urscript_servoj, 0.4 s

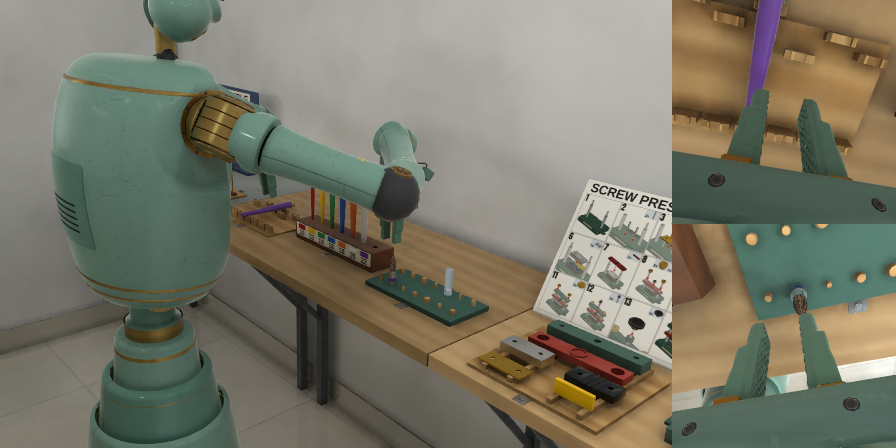R joints 67 52 -64 110 114 -119 -88, 455 -260 125, 0 0 -100, 1 -100 0, 25. L joints 108 52 -123 108 99 -70 -101, 482 277 92, 15 1 -99, 1 -100 -1, 25. Torso joints 324. Base. Camera -523 -1304 647, 58 74 -33, 79 -62 1
servoj([1.1723, 0.9049, -1.1216, 1.9116, 1.9838, -2.0809, -1.5311]) # right
rq_move(198) # right
servoj([1.8789, 0.8994, -2.1551, 1.8887, 1.7253, -1.2224, -1.7645]) # left
rq_move(197) # left
set_torso([0.324])
set_base([0.000, 0.000, 0.0000])

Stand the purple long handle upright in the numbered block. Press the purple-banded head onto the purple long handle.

servoj([1.1023, 0.9417, -1.0994, 1.9112, 1.9143, -2.0236, -1.6044]) # right
servoj([1.7488, 0.6945, -2.1161, 1.3530, 2.3848, -1.5954, -2.1201]) # left
set_torso([0.326])
set_base([0.000, 0.000, -0.0001])
